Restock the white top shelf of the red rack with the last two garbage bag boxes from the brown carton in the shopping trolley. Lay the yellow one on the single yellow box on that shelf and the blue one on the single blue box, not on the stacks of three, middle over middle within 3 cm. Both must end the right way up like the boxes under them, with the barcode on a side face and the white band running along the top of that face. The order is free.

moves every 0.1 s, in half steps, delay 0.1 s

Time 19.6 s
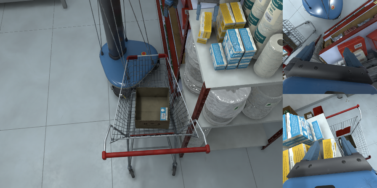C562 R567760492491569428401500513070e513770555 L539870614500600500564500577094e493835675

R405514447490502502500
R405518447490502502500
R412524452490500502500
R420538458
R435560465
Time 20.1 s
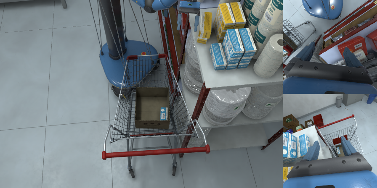C562 R543763478490561421401500513070e502788548 L538870613500600500564500577094e493835675

R455582473504500502500
R470596480507500503500
R477602483508500501500
R479600484509500500500
R476600485509500500500
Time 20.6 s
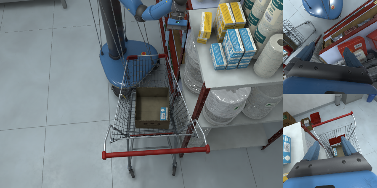C562 R531786471490564424401499512070e488804547 L538870614500600500564500577094e493835675

R474598484508500501500
R476598485508500501500
R476600485509500500500
R476600485509498500500
R477600483508498501500
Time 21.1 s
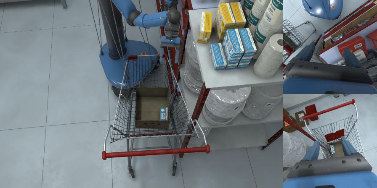C562 R524813466489570429401497512070e477815549 L538870614500600500564500577094e493835675

R477600483508498501500
R476598485509500500500
R476598485509500500500
R476598485508498501500
R478598486508498501500
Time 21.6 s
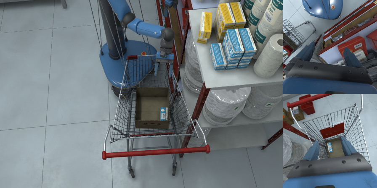C562 R518841461489575435401495511070e467821551 L539870614500600500564500577094e493835675

R476598485509500500500
R476598485509500500500
R476598485509498500500
R478598486509498500500
R480598485506500501500
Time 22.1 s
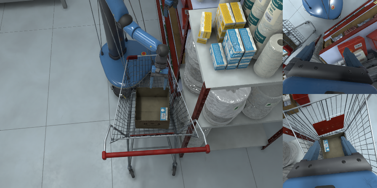C562 R511869457489580442401494510070e463822550 L539870614500600500564500577094e493835675

R489598486506500501500
R502590490504498500500
R519576497
R523552502
R516520503
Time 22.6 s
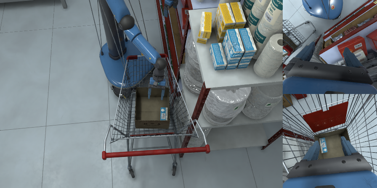C562 R510894454489583446401493509070e468816542 L538870614500600500564500577094e493835675

R505502502
hold
hold
hold
hold
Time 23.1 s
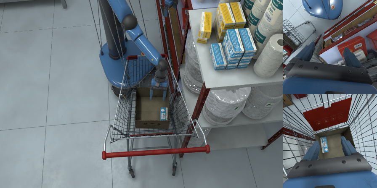C562 R512897455489583445401493509070e470813540 L538870614500600500564500577094e493835675

R500504500e501504498 L501504498
R500514500e501514498 L500514500e500514500
R500524500e500526500 L500524500e500526500
R498532499e500536500 L500532500e500536500
R500542500e502536496 L500542500e500540500
